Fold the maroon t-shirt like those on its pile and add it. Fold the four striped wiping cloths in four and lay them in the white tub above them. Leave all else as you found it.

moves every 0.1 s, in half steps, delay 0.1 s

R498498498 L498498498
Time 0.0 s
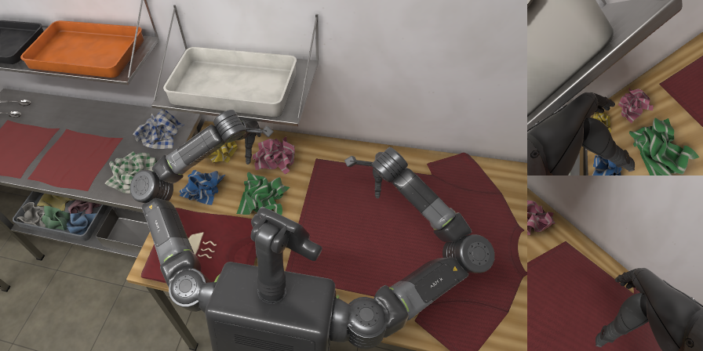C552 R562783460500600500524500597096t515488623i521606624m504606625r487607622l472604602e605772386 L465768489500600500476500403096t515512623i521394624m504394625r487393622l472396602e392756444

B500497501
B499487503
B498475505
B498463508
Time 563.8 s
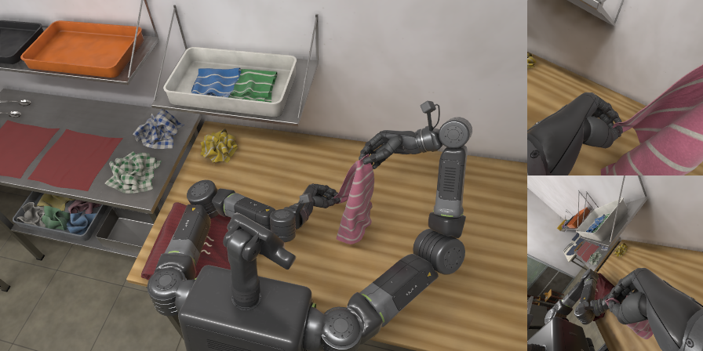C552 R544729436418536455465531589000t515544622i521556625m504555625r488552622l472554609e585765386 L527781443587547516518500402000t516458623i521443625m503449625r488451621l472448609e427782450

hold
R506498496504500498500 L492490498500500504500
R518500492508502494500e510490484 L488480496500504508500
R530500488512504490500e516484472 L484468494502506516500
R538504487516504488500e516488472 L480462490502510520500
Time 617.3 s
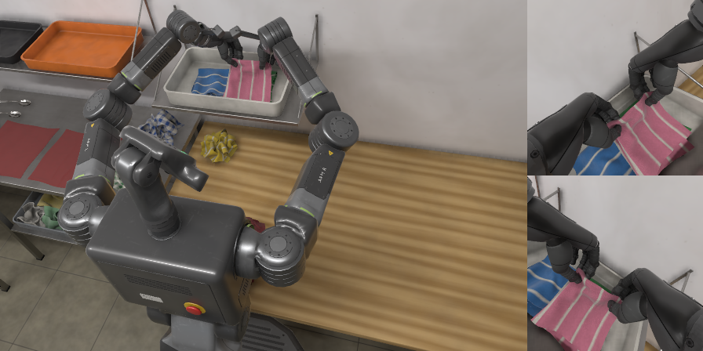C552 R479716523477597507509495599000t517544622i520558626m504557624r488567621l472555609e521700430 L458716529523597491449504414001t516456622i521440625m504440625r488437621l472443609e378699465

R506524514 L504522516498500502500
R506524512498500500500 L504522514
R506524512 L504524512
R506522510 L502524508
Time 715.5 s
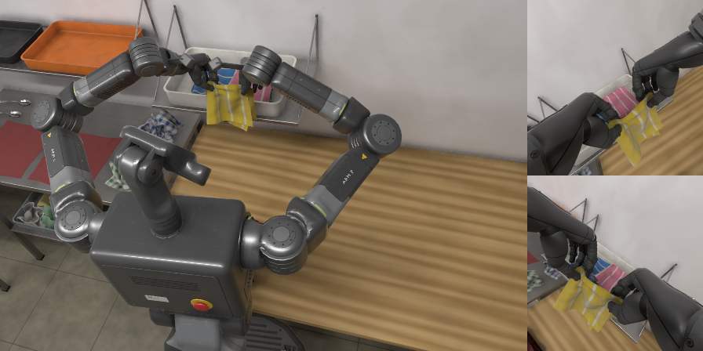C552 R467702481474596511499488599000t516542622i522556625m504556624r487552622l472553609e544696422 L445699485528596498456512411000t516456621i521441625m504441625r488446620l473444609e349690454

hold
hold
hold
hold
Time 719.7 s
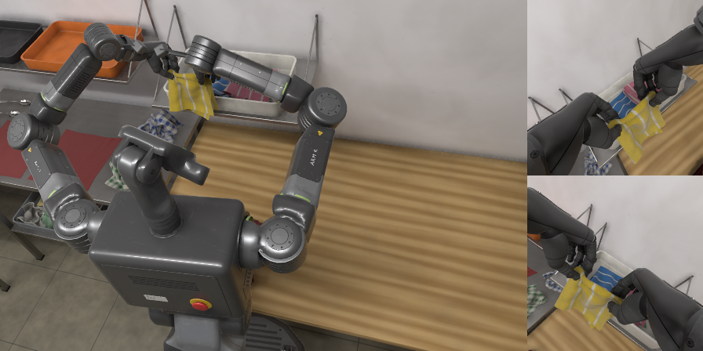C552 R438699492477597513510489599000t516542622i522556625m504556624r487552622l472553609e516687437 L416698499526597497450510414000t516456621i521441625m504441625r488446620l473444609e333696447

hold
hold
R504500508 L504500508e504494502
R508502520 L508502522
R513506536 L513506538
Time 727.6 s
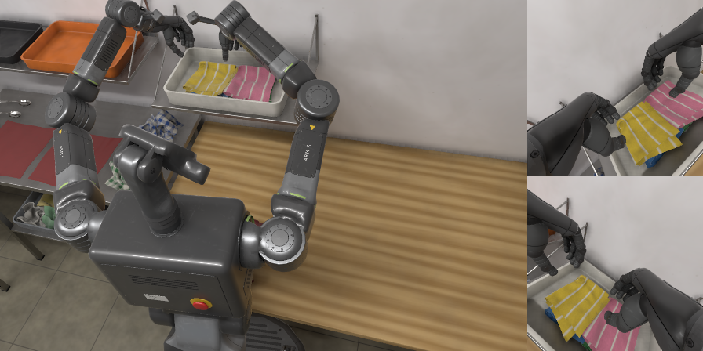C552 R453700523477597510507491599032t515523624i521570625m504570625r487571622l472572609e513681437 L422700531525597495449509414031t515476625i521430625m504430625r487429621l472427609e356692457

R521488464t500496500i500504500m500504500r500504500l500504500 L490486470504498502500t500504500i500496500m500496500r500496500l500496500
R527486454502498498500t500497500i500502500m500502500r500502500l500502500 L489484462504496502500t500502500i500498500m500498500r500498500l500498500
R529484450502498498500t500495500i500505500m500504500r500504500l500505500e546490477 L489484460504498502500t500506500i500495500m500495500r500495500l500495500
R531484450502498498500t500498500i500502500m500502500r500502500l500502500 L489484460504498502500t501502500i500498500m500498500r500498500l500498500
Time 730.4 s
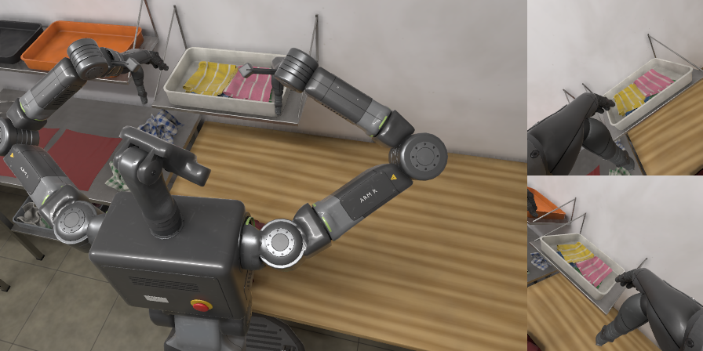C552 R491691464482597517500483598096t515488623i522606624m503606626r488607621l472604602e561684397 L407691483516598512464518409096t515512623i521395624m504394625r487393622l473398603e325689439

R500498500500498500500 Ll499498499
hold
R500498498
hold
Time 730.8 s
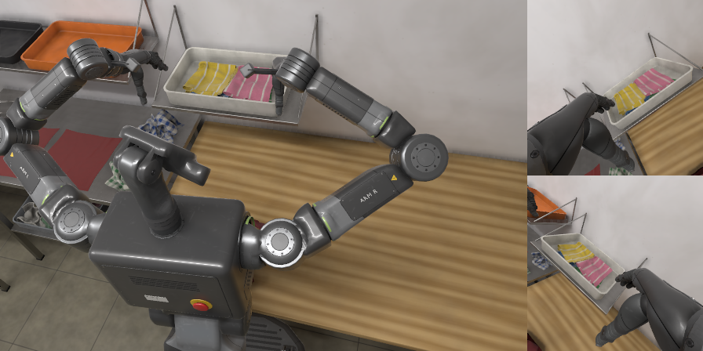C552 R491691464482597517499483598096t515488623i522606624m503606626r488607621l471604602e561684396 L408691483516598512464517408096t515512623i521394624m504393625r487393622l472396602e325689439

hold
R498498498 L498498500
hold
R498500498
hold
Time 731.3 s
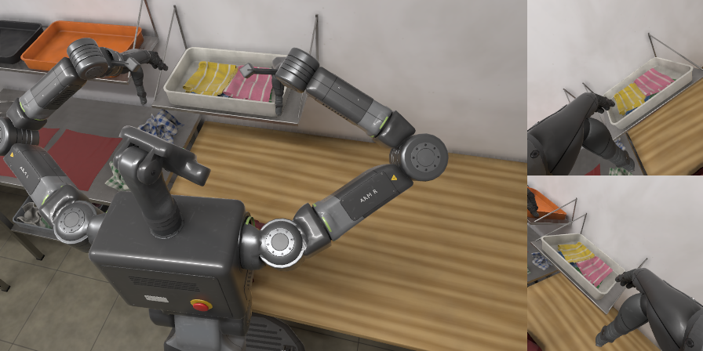C552 R490691464482597517499483598096t515488623i522606624m503606626r488607621l471604602e561684397 L407691483516598512464517408096t515512623i521394624m504393625r487393622l472396602e325689439

hold
R500498498
hold
hold
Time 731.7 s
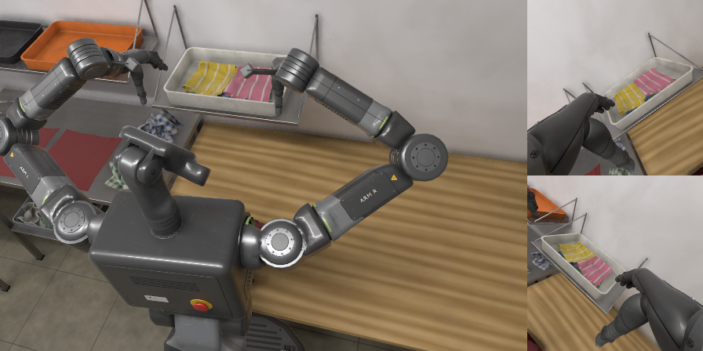C552 R490691464482597517499483598096t515488623i522606624m503606626r488607621l471604602e561684397 L407691483516598512464517408096t515512623i521394624m504393625r487393622l472396602e325689439

hold
hold
hold
hold
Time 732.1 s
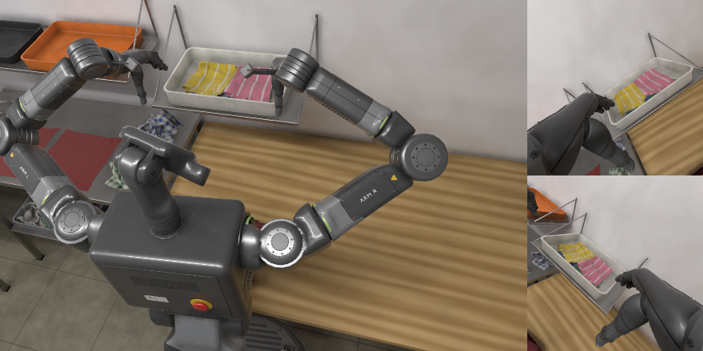C552 R490691464482597517499483598096t515488623i522606624m503606626r488607621l471604602e561684397 L407691483516598512464517408096t515512623i521394624m504393625r487393622l472396602e325689439

done
